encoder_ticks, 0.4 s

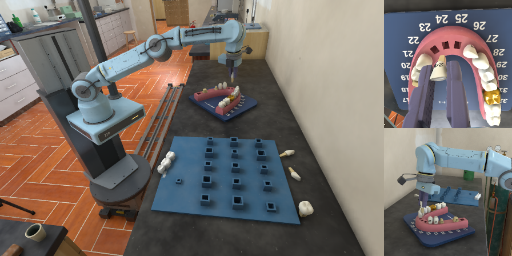R joints -44 64 -37 27 7 107 91, 624 448 122, 1 17 -99, 99 -11 -1, 14. Torso joints 451. Camera 1017 -368 491, -51 61 -61, 79 61 -6
1548,2776,1631,2356,2122,3269,3078,14,451

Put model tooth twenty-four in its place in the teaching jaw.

1520,2753,1633,2456,2159,3163,3101,0,451
